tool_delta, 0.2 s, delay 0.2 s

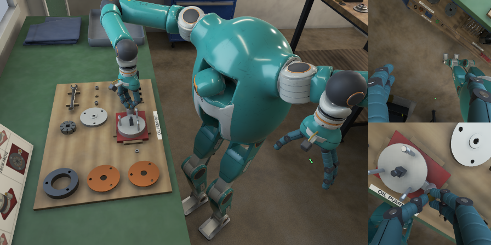R -154 738 848, 0 100 -1, -78 0 62, 0, tips 0 -10 145, 12 8 146, -12 6 146. L 341 557 451, -1 100 -1, -66 0 75, 126, tips 0 75 145, 12 -74 147, -12 -74 147. Base. Camera 822, 5 69 72, 100 -7 0

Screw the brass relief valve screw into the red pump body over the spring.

R500501500500500500503t500497500i500502500m500502500 L500500500 B500500500
